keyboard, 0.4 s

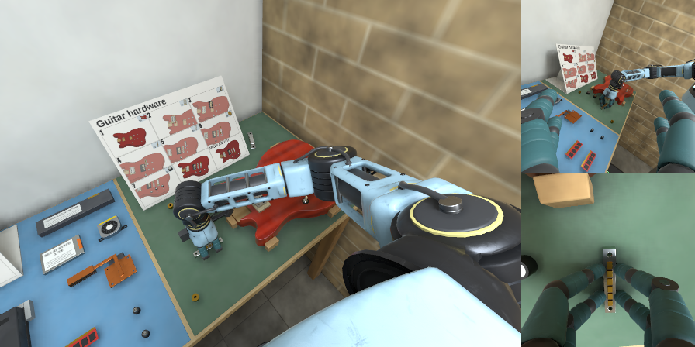R -149 650 295, 1 100 0, 54 0 -84, 9, tips 19 -11 131, 19 14 131, -19 15 131, -19 -10 131. L -470 306 -61, 51 14 85, 82 -37 -44, 112, tips 19 66 131, 19 -66 131, -19 -66 131, -19 66 131. Base. Head -38 49. Camera 665, 0 75 66, 100 0 0

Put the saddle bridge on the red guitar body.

R> d24 r51 w22 i5 e8 j6 x9
